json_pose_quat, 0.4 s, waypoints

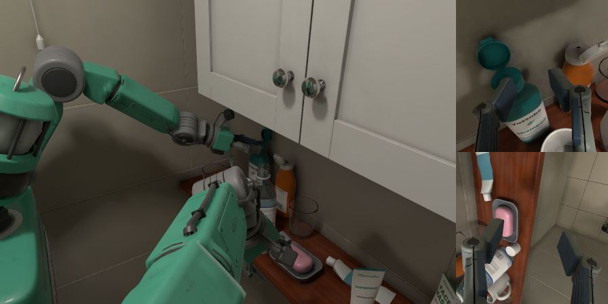R 478 -244 1301, 50 5 -87, -87 4 -49, 62. L 695 145 1334, 90 -27 -34, -28 -96 0, 39. Camera 171 -621 1764, 44 78 -44, 87 -49 0
{"right": {"position": [0.478, -0.244, 1.301], "rotation": [0.203, -0.673, 0.693, -0.160], "gripper": 0.062}, "left": {"position": [0.695, 0.145, 1.334], "rotation": [0.083, 0.810, -0.116, 0.568], "gripper": 0.039}}

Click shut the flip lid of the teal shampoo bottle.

{"right": {"position": [0.477, -0.244, 1.301]}, "left": {"position": [0.702, 0.146, 1.335], "rotation": [0.084, 0.810, -0.115, 0.569]}}
